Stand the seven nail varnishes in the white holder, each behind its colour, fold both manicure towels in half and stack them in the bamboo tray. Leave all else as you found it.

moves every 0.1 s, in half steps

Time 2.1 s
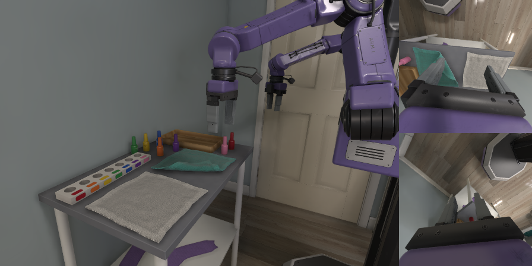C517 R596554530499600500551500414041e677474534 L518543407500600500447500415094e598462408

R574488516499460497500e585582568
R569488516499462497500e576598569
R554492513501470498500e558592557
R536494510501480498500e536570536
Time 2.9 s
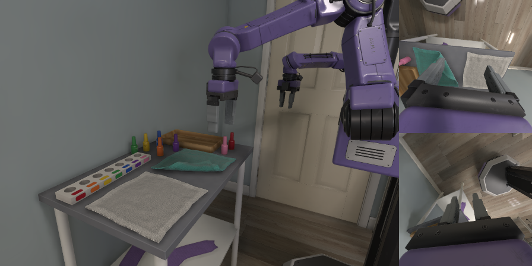C517 R611551534500600501574501433034e694495548 L518543407500600500447500415094e598462408

R500500500
hold
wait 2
L503504502498500499500
L509514504495498494500e494500498
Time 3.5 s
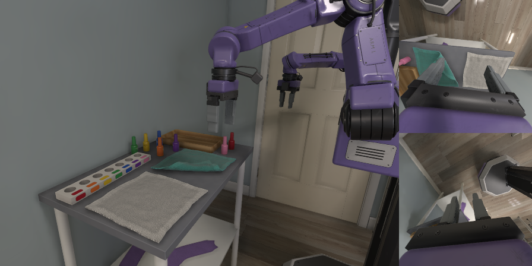C517 R611551533500600501574500433034e694495548 L518543407500600500447500415094e598462408

L518530510488496489500e487500494
L526544515483494486500e480498491
L534556521476494486500e475500490
L542562527471494485500e469500489
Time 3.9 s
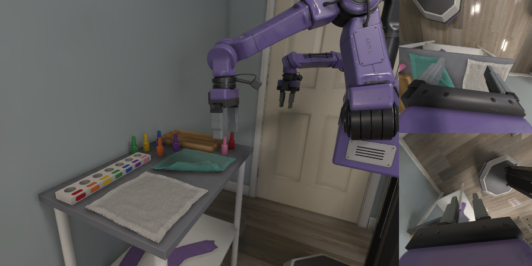C517 R611551534500600501574500433034e694495548 L523551409508599490449495414094e595462407

L548564533466496489500e462504484
L549562538465498495500e459504482
L548558547467502506500e456506479
L543552558473506515500e454506478
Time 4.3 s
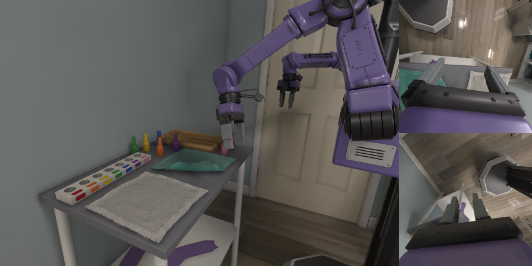C517 R611551534500600500574500433034e694495548 L532562416512594468450478416094e587463404

L538542575480508525500e452508474
L536530590492510533500e450510473
L534518606506510541500e454510471
L537504615521506544500e456512472
